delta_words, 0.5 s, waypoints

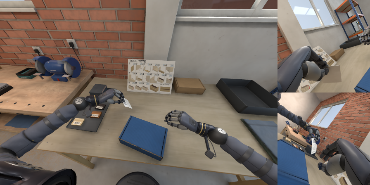R 164 472 267, -69 61 38, -54 -79 29, 12, tips 15 33 124, 21 60 125, 4 60 125, -13 60 121, -27 63 109. L -101 429 386, 70 68 21, -56 71 -43, 0, tips 15 -40 124, 20 -50 126, 4 -52 125, -13 -53 121, -27 -49 110. Base. Head 11 43. Camera 617, 0 68 73, 100 0 0

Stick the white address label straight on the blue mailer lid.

R right 0 open 1t500500500i500500500m500500500r500501500l500500500 L right 29 down 1 near 34 tipnear 6 cw 20 tipright 7 open 1t502493498i500507497m500503499r500500500l500499500 B500500500 E499500
